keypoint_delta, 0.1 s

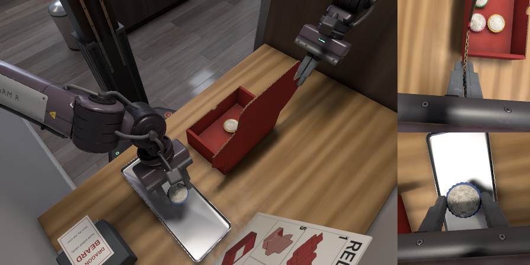R -74 547 198, 19 95 -24, -79 0 -62, 49. L 241 466 463, -35 89 -29, -70 -5 71, 2. Base. Camera 1448, -3 84 55, 100 4 0

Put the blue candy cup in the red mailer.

R500489542496499499506499502 L500500500503500496497500503 B500500500
